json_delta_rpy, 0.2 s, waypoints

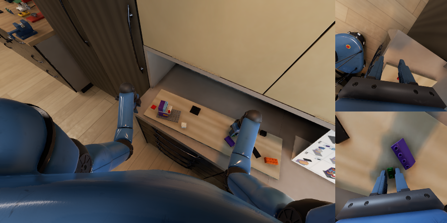R 502 -327 787, 0 0 -100, -35 94 0, 25. L 518 332 823, 8 -2 -100, 100 0 8, 41. Base. Camera 96 16 1596, 50 12 -86, 23 -97 0

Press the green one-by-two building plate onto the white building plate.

{"right": {"position": {"x": 0.2, "y": 0.1, "z": -0.3}, "rotation": {"roll": 0.0, "pitch": -0.1, "yaw": 0.0}, "grip": 0.00}, "left": {"position": {"x": -0.2, "y": 0.0, "z": 0.0}}, "base": {"forward": 0.1, "left": -0.1, "turn_left": 0.0}}
